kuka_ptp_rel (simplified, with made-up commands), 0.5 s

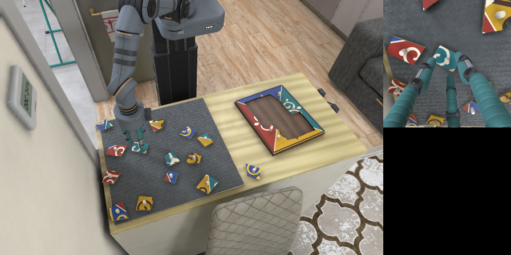R joints 25 13 54 90 -11 41 -93, 534 -318 60, 0 0 -100, -70 71 0, 44. Torso joints 888. Base. Camera 1136 -298 921, -56 19 -81, 31 95 0

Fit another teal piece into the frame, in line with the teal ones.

PTP_REL {A1 0.07, A2 -0.11, A3 2.29, A4 -0.85, A5 0.48, A6 -1.63, A7 -0.09}
GRIP(25.9)
